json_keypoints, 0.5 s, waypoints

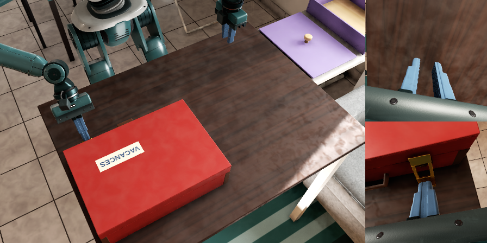R 421 -330 63, 56 -3 -83, -5 -100 1, 0. L 367 247 139, 0 0 -100, 100 -2 0, 22. Base. Camera 1062 -400 924, -49 33 -81, 55 83 0
{"right": {"points": [354.2, -325.7, 162.0, 422.0, -319.8, 62.7, 420.9, -339.8, 62.8]}, "left": {"points": [366.5, 246.5, 258.8, 387.6, 246.5, 138.8, 345.7, 247.5, 138.8]}, "base": [0.0, 0.0, 0.000]}

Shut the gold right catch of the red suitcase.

{"right": {"points": [364.3, -325.7, 147.1, 436.2, -320.2, 50.7, 435.2, -340.1, 50.8]}, "left": {"points": [366.3, 246.3, 258.6, 387.4, 246.2, 138.6, 345.5, 247.3, 138.6]}, "base": [0.0, -0.1, 0.000]}
